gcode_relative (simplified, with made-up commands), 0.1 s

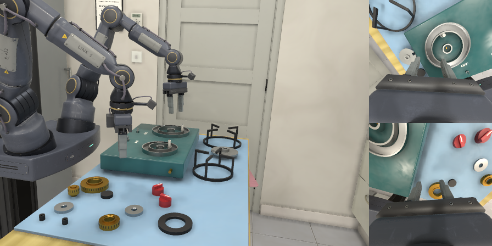R 426 -202 970, 0 1 -100, 46 -89 -1, 46. L 488 240 1018, 9 -5 -99, -47 -88 0, 54. Base. Camera 763 -989 1274, -18 95 -24, 98 20 5

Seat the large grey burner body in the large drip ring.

T1 G91 G1 X-16.2 Y-22.3 Z-6.3 A0.2 B0.1 C0.5 S46.5
T2 G91 G1 X26.0 Y-11.3 Z-5.2 A-0.4 B-1.0 C0.0 S53.5
